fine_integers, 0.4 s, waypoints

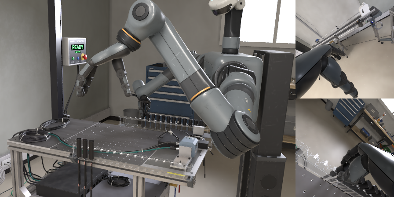R 404 -704 56, -4 1 -100, -33 -95 0, 20, tips 16 26 123, 25 63 124, 6 62 125, -14 43 56. L 462 393 414, 0 0 -100, -100 0 0, 96, tips 17 13 122, 29 -106 123, 6 -107 125, -18 -107 121. Base. Camera 328 1175 570, 3 -98 -21, -100 -3 3
40391,-70433,5556,-30945,5192,581,1960,1622,2622,12314,2494,6275,12434,560,6189,12469,-1354,4257,5610,46172,39314,41396,22210,-22214,0,9600,1685,1266,12195,2906,-10599,12348,560,-10691,12459,-1799,-10702,12099,0,0,0

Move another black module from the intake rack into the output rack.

40391,-70433,8056,-30942,5197,578,2830,1617,2119,12327,2559,6882,12451,560,6851,12489,-1334,4178,5678,46141,39348,41365,22210,-22214,1,9600,1685,1263,12196,2906,-10597,12349,560,-10689,12459,-1799,-10703,12099,-1,-1,-2
